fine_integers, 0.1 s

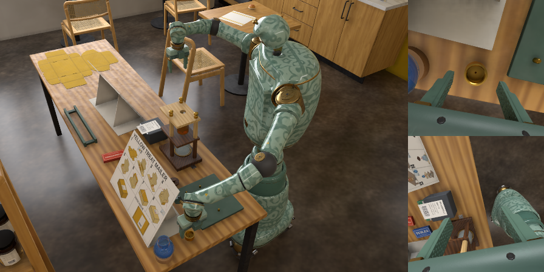R 469 -306 348, 0 0 -100, -91 -42 0, 79. L 487 510 61, 4 -10 -99, -91 -42 1, 70. Base. Camera 599 1345 1292, -13 -75 -65, -99 14 4
46906,-30607,34816,-26412,16968,-23,7915,48724,50982,6147,25961,-16503,1312,7000,0,0,0

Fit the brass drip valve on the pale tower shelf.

46905,-30622,34814,-26411,16968,-22,7915,48756,50837,6213,25958,-16502,1322,7000,9,26,-3
